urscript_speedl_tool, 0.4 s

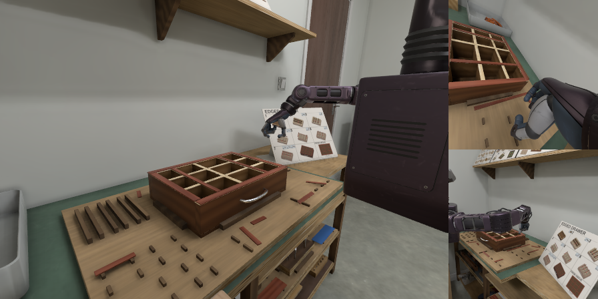R 198 158 801, -2 98 -17, -99 0 12, 17, tips 14 18 91, 14 60 92, 5 36 62, -8 34 55, -18 33 50. Base. Camera 322, 0 25 97, 100 0 0

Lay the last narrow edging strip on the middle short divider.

speedl(in_tool([0.027, 0.062, -0.005, 0.16, -0.09, 0.50]), a=5)
rq_move(199)
set_thumb([0.000, 0.000, 0.000])
set_index([0.000, 0.000, 0.000])
set_middle([0.000, 0.000, 0.000])
set_ring([0.000, 0.000, 0.000])
set_little([0.000, 0.000, 0.000])
set_base([0.000, 0.000, 0.000])
